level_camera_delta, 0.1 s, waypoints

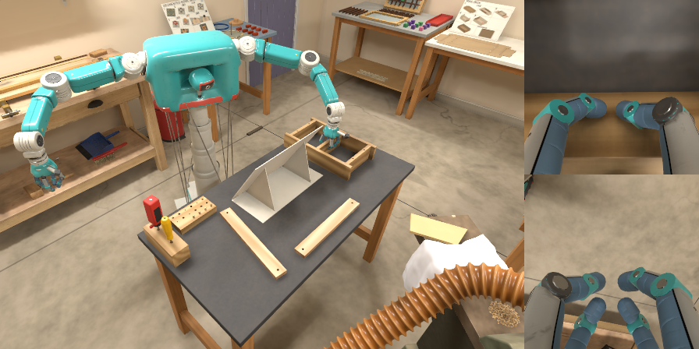R -814 880 957, -2 100 1, -96 -1 -28, 20, tips 0 -16 123, 17 0 123, 0 17 123, -16 0 123. L 350 990 1389, -1 100 2, 0 2 -100, 22, tips 0 14 121, 15 0 122, 0 -21 122, -20 0 122. Base. Camera 1033, 0 65 76, 100 -1 0

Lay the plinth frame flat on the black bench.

R501500499500499500500t500500500i500500500m500500500r500500500 L499509500499500500494t500501500i501500500m500499500r499500500 B499500500
